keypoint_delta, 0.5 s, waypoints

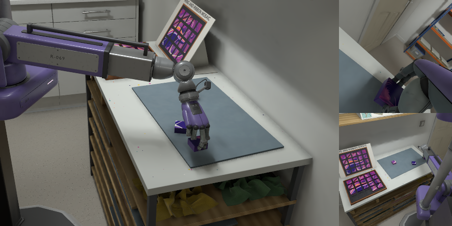R 134 754 1126, 0 100 0, 41 0 -91, 45, tips 15 15 122, 23 75 123, 6 75 123, -8 28 67, -17 30 58. Base. Camera 827, 3 50 87, 100 -5 0

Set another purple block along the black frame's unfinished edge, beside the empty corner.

R492489560496500480503500518t502524494i500486498m500488497r500500496l500500500 B500499500
